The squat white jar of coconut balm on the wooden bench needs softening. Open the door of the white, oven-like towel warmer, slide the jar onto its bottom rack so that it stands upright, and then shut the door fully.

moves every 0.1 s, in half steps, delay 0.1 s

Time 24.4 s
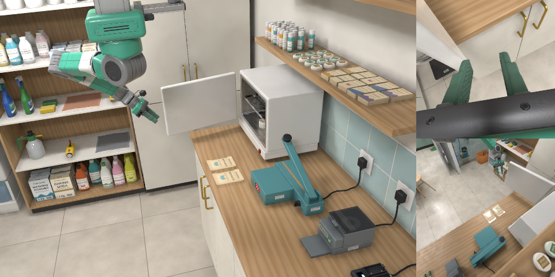C530 R422703663572569494492500400037e349609605

R470476610500512500500
R475476605500512500500
R491476598500510500500
R511480585501508502500
R532488552501506502500e555500545
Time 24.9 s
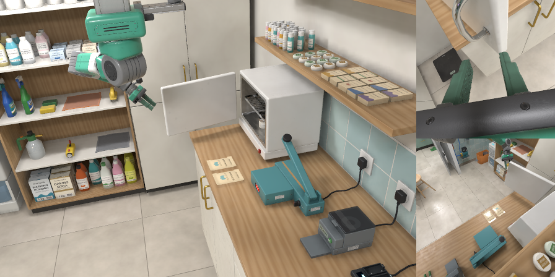C530 R417697688571569487482500402037e365615621

R543496518
R530500500
hold
R502500499
hold
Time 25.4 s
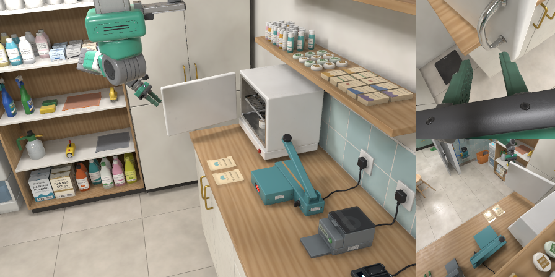C530 R423696691571570486481500402037e369614624

hold
R516510497
R534522493500500500497
R548530490
R548532490
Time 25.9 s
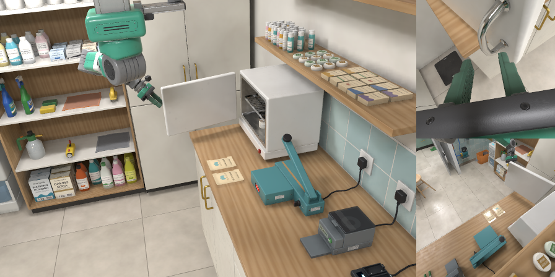C530 R429700690571569486481500402034e370615625

R546530490
R541526493
R524516496
hold
hold
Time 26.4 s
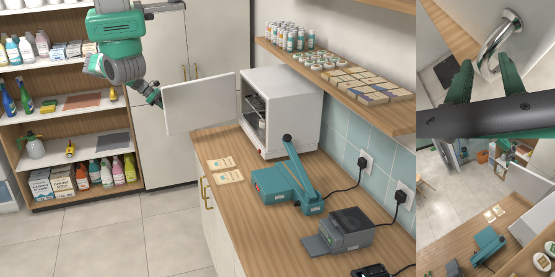C530 R437705688571570486481500402034e373619626

R500500500500500500466
hold
hold
hold
hold
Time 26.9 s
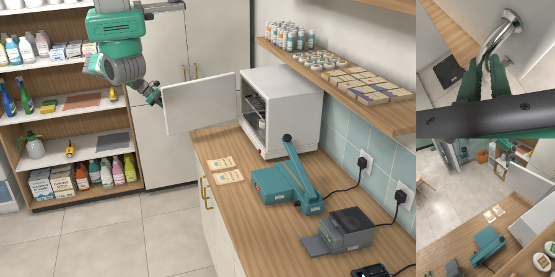C530 R437705688571569486481499402013e373619626

hold
R510500478502502499500
R520500452502506499500
R534500424503508501500
R541500410504510500500e462470480
R552500400504512498500
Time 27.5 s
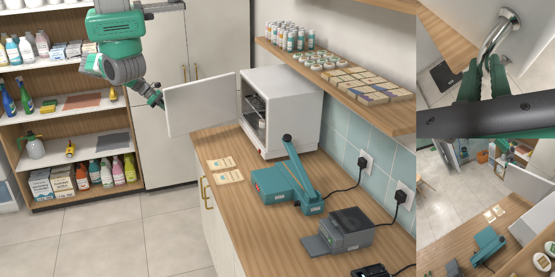C530 R441705678570570484478499402013e367615622

R558500400502512499500
R562500404501512502500
R568500406500510500500
R575500412500510500500
R578500415500508500500
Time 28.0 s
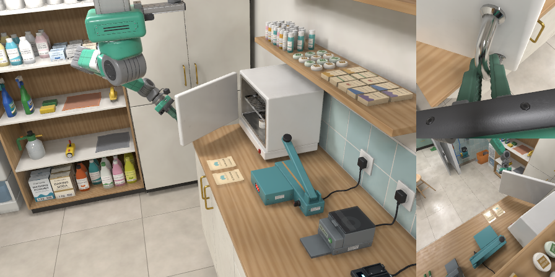C530 R456705653569570479470501405012e365610622

R585500421500508500500
R587500426499508498500
R591498433e566486545
R595498438498506501500e578488548
R600498444498506501500e592490549
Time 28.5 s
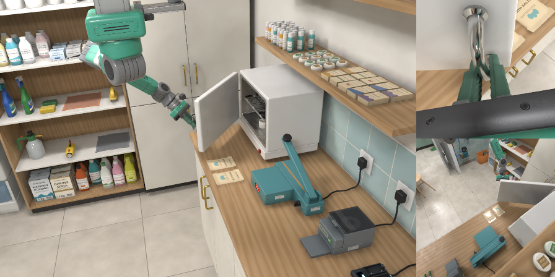C530 R478705635568569476465501406011e379606632

R604498449500506500500
R607498459
R607498465
R609498474
R612498481
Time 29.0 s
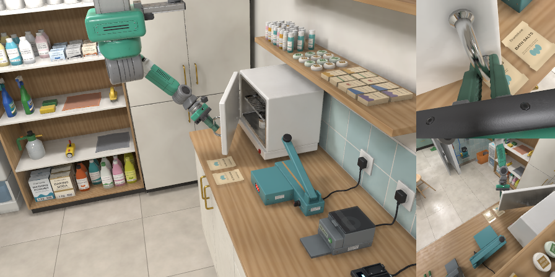C530 R502705624567569473463499407011e399605640

R615498488
R611498494
R599498502
R584498506
R563498509
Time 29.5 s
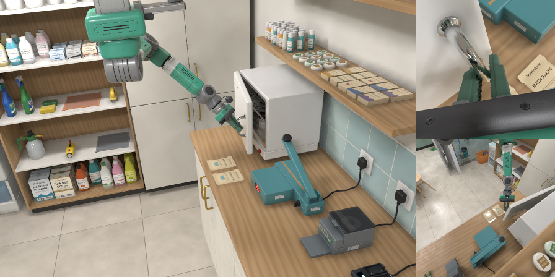C530 R531705620567569472463498407012e430606643

R543498509506498499500
R533498510
R526496508
R514496507504500500500
hold
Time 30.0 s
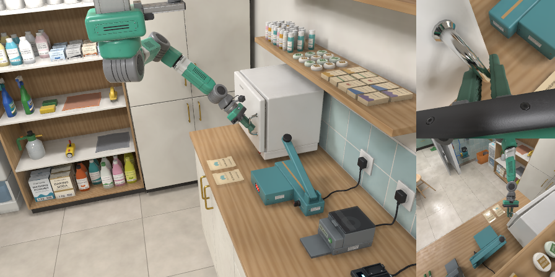C530 R542705620567569473464499407012e438607641

R498496505
hold
hold
R498496505504502498522
hold
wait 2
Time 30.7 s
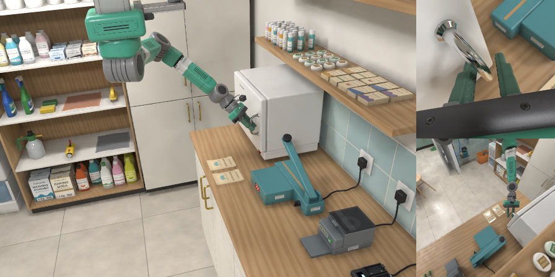C530 R542704621567569474464500407034e438606642

R490496502503500501503
R472486510
R449470518500500500507
R430456525
R424444527500502500510
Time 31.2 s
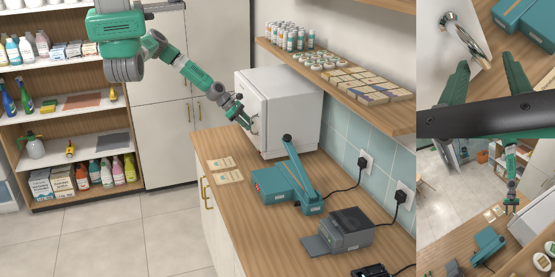C530 R535700623567569475464501407044e429601643

R427438528
R439442525500502500506
R454454519
R472470510
R487484506
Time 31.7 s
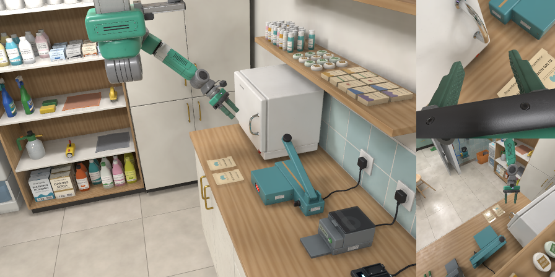C530 R520688629567570474463501407060e414591643

hold
hold
hold
hold
hold
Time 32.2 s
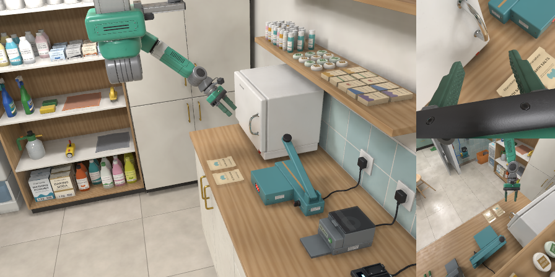C530 R519686630567570474463501407060e412590642

hold
hold
hold
hold
hold
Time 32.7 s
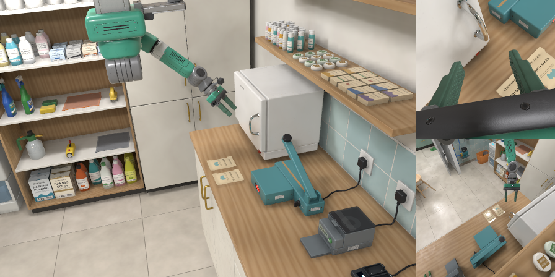C530 R519686630567570474463501407060e412590642

done
